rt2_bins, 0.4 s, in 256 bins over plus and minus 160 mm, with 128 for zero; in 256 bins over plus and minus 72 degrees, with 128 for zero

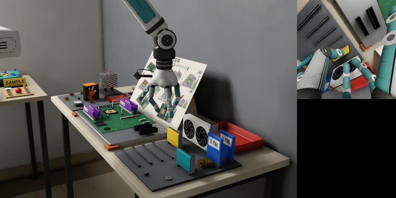R 609 -258 149, 1 1 -100, 99 -16 0, 28, tips 0 -22 146, 112 -37 129, 13 18 146, -13 18 147, -112 -37 130. Base. Camera -169 -1200 555, 58 76 -29, 80 -60 0

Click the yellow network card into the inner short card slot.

0 137 90 88 128 129 128 209 128 128 128 128 128 128 128 128 128 128 128 128 128 128 128 128 128 128
